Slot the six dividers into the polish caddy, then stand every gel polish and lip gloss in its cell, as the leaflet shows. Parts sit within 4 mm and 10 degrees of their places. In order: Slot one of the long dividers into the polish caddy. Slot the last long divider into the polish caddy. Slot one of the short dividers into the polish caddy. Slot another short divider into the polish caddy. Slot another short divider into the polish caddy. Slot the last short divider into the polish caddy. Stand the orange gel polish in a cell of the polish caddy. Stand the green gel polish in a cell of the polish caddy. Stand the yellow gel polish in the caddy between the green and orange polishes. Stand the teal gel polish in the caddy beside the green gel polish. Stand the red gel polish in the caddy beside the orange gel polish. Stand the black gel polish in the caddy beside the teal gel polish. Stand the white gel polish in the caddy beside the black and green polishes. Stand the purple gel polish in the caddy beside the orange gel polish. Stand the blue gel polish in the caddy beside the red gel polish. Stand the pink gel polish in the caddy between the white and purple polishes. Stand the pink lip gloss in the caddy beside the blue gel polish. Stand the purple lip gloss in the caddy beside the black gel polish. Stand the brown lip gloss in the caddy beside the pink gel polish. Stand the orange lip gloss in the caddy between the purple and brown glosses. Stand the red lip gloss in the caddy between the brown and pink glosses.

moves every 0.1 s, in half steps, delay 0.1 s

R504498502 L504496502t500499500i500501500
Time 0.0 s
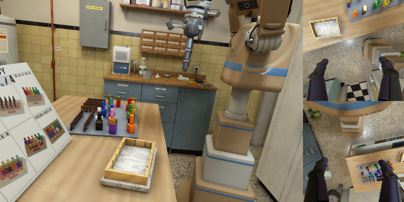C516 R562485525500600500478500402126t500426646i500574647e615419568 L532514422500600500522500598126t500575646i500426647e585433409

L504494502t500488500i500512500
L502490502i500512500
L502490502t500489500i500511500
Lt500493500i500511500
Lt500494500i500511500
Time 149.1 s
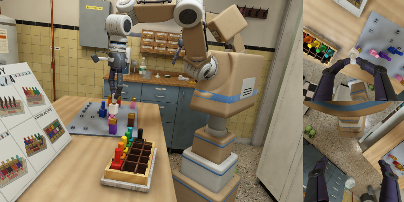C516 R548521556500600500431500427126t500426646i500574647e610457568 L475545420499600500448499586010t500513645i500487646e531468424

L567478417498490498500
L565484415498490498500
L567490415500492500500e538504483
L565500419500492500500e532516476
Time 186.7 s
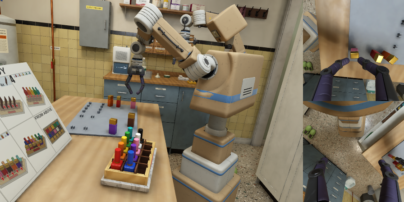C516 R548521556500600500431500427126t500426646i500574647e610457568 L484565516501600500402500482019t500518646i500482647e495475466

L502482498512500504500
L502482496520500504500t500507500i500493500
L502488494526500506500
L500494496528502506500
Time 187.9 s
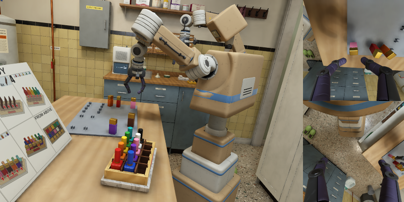C516 R548521556500600500431500427126t500426646i500574647e610457568 L483564516495596526402500482036t500527646i500474647e495484445

L500524500498498500500
L500530500
L502528500
L502522498
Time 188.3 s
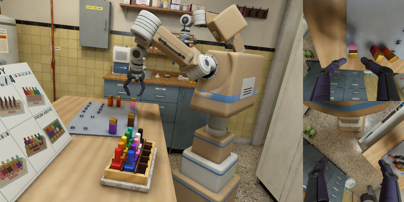C516 R548521556500600500431500427126t500426646i500574647e610457568 L482569516495597525402500481036t500527646i500474647e493485447

L504516498
L504508500
hold
hold
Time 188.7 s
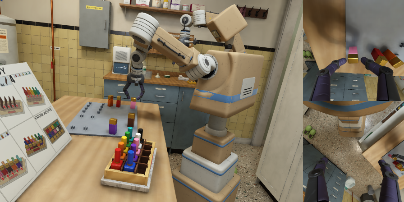C516 R548521556500600500431500427126t500426646i500574647e610457568 L483573515495597525402500482036t500527646i500474647e493486447

hold
Lt500495500i500505500
L502498500
L502500500t500495500i500505500
Lt500495500i500505500
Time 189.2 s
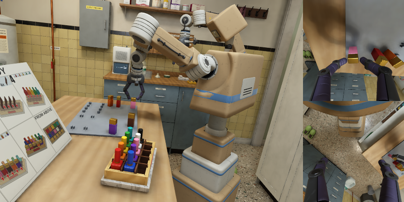C516 R548521556500600500431500427126t500426646i500574647e610457568 L482573516495597525402500481028t500523646i500478647e493487447

Lt500495500i500505500
L504492498t500499500i500501500
L504478494t500495498i500510497
L504464484500504500500t500489495i500519492
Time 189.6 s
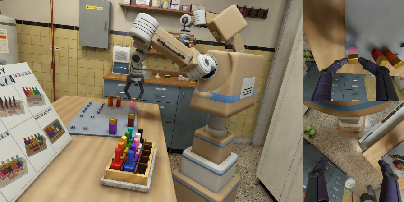C516 R548521556500600500431500427126t500426646i500574647e610457568 L483572515495597525402500481024t500520646i500479647e493486446

L505458456500516500500t500484493i500525489
L509458424500526500500
L513462400500534500500t500484494e533548408
L515466392498538500500e537550414
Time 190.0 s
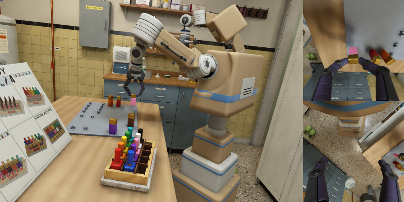C516 R548521556500600500431500427126t500426646i500574647e610457568 L484564504498596526400500494021t500519645i500481646e499492431

L515474400498538500500e537544430
L513478414496534500500e539516447
L513480416496532500500e551486455
L513478400496534500500e579452451
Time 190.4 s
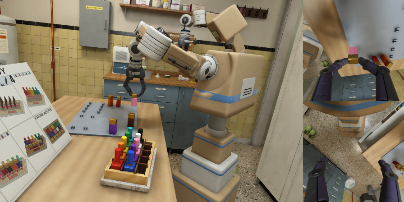C516 R548521556500600500431500427126t500426646i500574647e610457568 L486560485505596526402499519021t500519645i500481646e507498419

L514480386498538500500e597428459
L516480384498540500500e600414481
L514478384498540500500e588410505
L513480388498540500500e564424517
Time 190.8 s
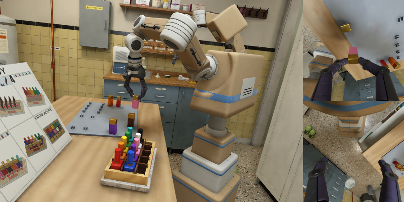C516 R548521556500600500431500427126t500426646i500574647e610458568 L489556463511596524410500544021t500519645i500481646e528482414

L512480386498542502500e544442521
L514482386498542502500
L515482388498542500500
L515482388498542500500
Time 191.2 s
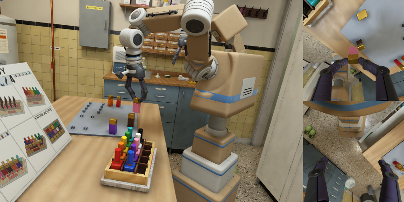C516 R548521556500600500431500427126t500426646i500574647e610458568 L492553439517597520426499568021t500519645i500481646e535471418

L515484390498542500500
L515486388498542500500
L515488390498542500500
L514490386498542500500
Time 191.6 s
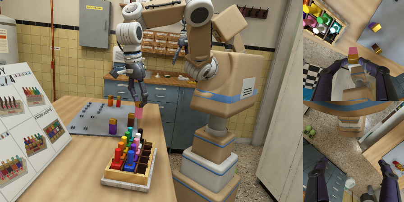C516 R548521556500600500431500427126t500426646i500574647e610457568 L494550419521596516446499584021t500519645i500481646e533467424

L515490388496542500500
L515492390496542500500
L515496390498542500500e448522513
L514500386498542500500e452530505
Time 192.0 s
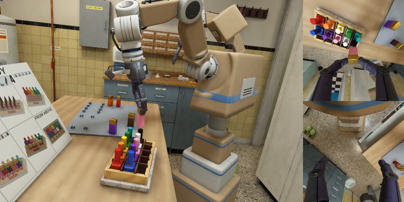C516 R548521556500600500431500427126t500426646i500574647e610457568 L498548393524597507476499597021t500519645i500481646e522468429

L515504388498542500500e462536491
L515510394498540500500e474542476
L515522406498536500500e484546466
L511544438498524500500e492542468
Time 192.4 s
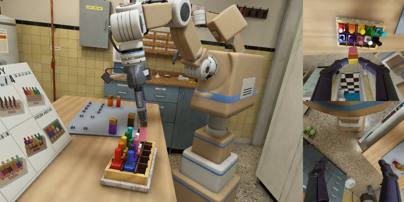C516 R548521556500600500431500427126t500426646i500574647e610457568 L500549370526597500504499600021t500519645i500481646e516475426

L506558470498512502500e494532476
L502552492
L502536498
L502518502
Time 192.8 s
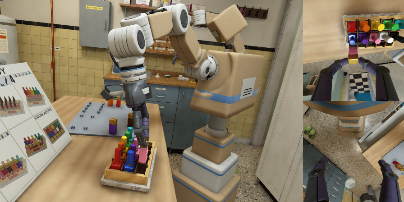C516 R548521556500600500431500427126t500426646i500574647e610458568 L501559363526597497512499599021t500519645i500481646e515480422

hold
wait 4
L504498502
hold
hold
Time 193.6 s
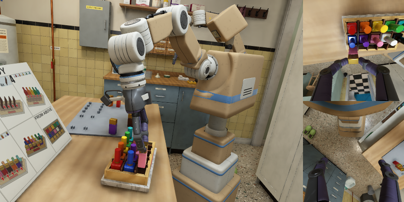C516 R548521556500600500431500427126t500426646i500574647e610458568 L501561364525597497512500599021t500519645i500481646e515480422

hold
L504498500
L504500500
L504504500500502500500
L504508500
L504508500
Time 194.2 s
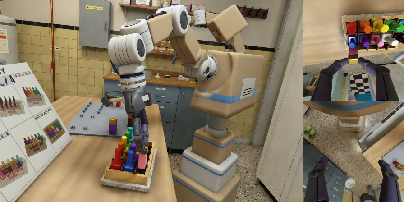C516 R548521556500600500431500427126t500426646i500574647e610458568 L501562363525597497513500599021t500519645i500481646e515480422

L502508502
L500508504
L502508502
L502508500e492508500
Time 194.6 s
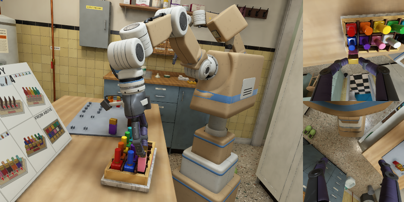C516 R548521556500600500431500427126t500426646i500574647e610458568 L501564364526597497513500599021t500519645i500481646e515481422

L504508500e492508500
L504508502e494510498
L504508502500500502500e498510496
L504508500e496510496
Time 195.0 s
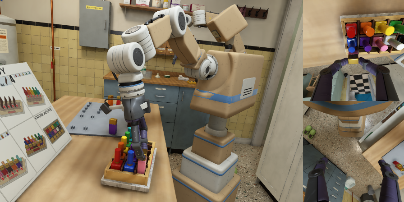C516 R548521556500600500431500427126t500426646i500574647e610458568 L501567364526597497513500599021t500519645i500481646e514482422

L504508500
L502510500
L502510502
L502508500
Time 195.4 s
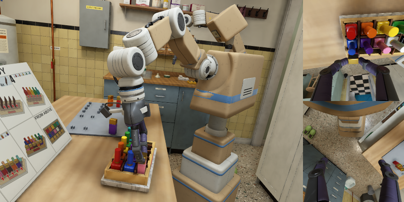C516 R548521556500600500431500427126t500426646i500574647e610457568 L501569364525597497513500599021t500519645i500481646e513483422

L504508500
L504508500
hold
hold
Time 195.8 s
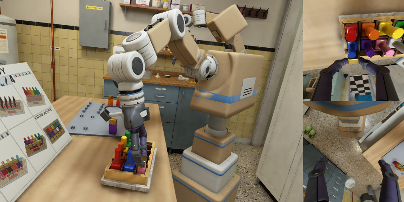C516 R548521556500600500431500427126t500426646i500574647e610457568 L501571364525597497513500599021t500519645i500481646e513484421

Lt500486494
Lt500493498i500511496
Lt500501500i500500501
L502494502t500502500i500498500
L502488502t500503500i500497500
L502468502500498500500
L500448508500494502500
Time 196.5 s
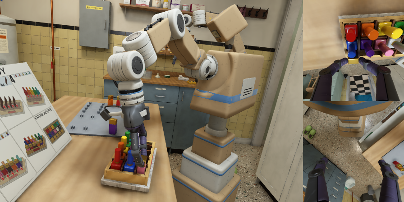C516 R548521556500600500431500427126t500426646i500574647e610457568 L501570364525597497513500599027t500522646i500478647e513483422

L490438534500480508500t500501500
L479438562500464514500t500501500
L469450584500450518500t500501500
L463466596500440522500t500501500i500499500
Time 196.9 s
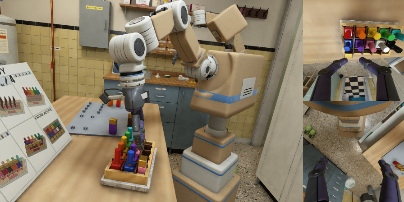C516 R548521556500600500431500427126t500426646i500574647e610457568 L497558372519598500495501600029t500523646i500477646e518471428

L463482600496438522500
L461492599496440522500e558458511
L467498576496454518500e570490467
L481496552496468512500e561512447
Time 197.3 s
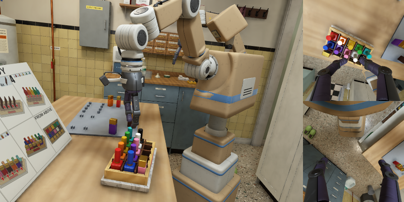C516 R548521556500600500431500427126t500426646i500574647e610458568 L488556392503600501455500589030t500524646i500476647e531463430

L493496538496478506500e536514464
L492498536496478504500e516508482
L489498538496478504500e510508486
L483500546494474508500e510512484
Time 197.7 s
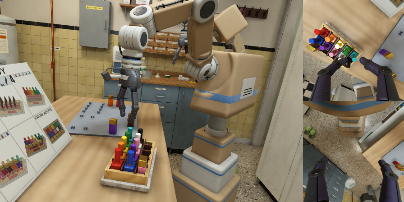C516 R548521556500600500431500427126t500426646i500574647e610457568 L485556400498600498440500580030t500524646i500476647e537464425

L473504572490460512500e504522474
L465508594486446514500e484534470
L461512601484442512500e450536483
L461516599484442512500e424526509
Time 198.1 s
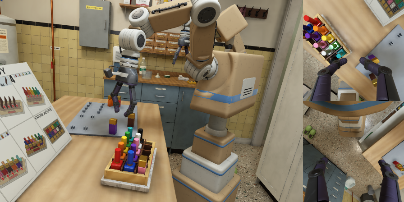C516 R548521556500600500431500427126t500426646i500574647e610458568 L478557415492599488419500558030t500524646i500476647e534470420

L467518582486452508500
L475522564488462506500
L487526540494476504500
L496524520498488502500
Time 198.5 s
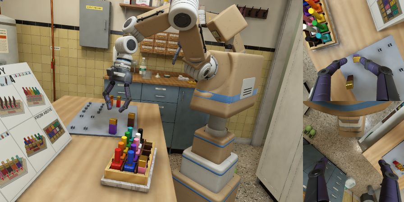C516 R548521556500600500431500427126t500426646i500574647e610457568 L471562430493597475405500531030t500524646i500476647e520472426

L502512506500496502500
hold
hold
L502508502500494500500t500503500i500498500
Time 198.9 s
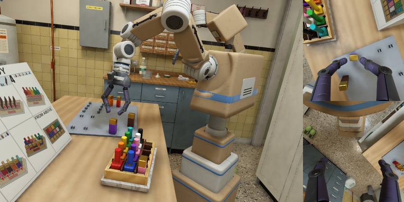C516 R548521556500600500431500427126t500426646i500574647e610457568 L471565431492596475404500527030t500524646i500476647e519473426

L500522500500488498500
L500528500502488498500i500498500
L502526498502492500500
L504520500500496502500
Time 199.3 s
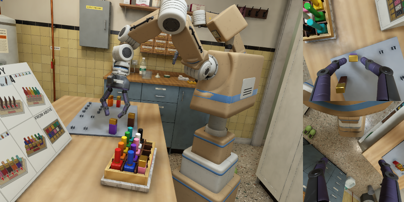C516 R548521556500600500431500427126t500426646i500574647e610457568 L470569432495597475402501521035t500526646i500474647e515476426

L504514500
hold
hold
hold
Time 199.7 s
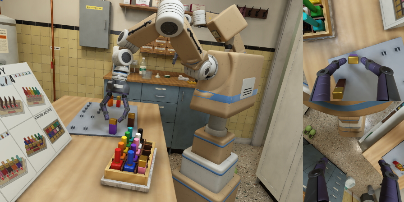C516 R548521556500600500431500427126t500426646i500574647e610457568 L470572431495597475402500520036t500527646i500474647e514477425

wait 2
L502498502t500496500i500505500
L502500500
L504500500t500496500i500505500
Lt500496500i500505500
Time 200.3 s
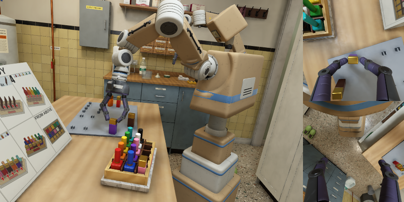C516 R548521556500600500431500427126t500426646i500574647e610457568 L470573431495597475402500520028t500523646i500478647e514478425

Lt500496500i500505500
L502492500t500496500i500505500
L504480500500498500500t500497499i500506498
L508464496500494500500t500491497i500515494
